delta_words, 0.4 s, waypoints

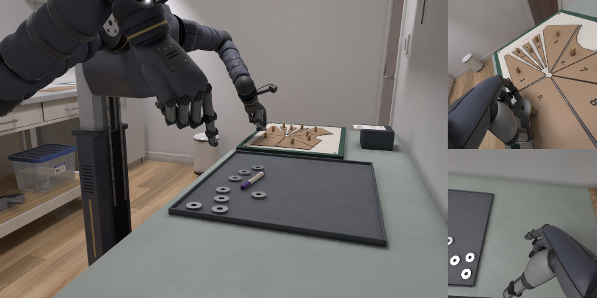R -59 108 580, -8 84 54, 74 41 -53, 72, tips 15 -12 123, 15 106 124, 6 44 75, -10 40 66, -21 39 60. L 157 315 1473, 16 99 -6, -33 0 -94, 20, tips 17 -22 106, 17 -70 108, 7 -44 67, -10 -42 59, -22 -41 54. Base. Camera 363, 0 26 97, 100 0 0

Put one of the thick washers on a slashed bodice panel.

R right 0t500500500i500500500m500500500r500500500l500500500 L right 12 down 6 near 9 close 3t500499499i500503499m500500500r500500500l500500500 B500500500
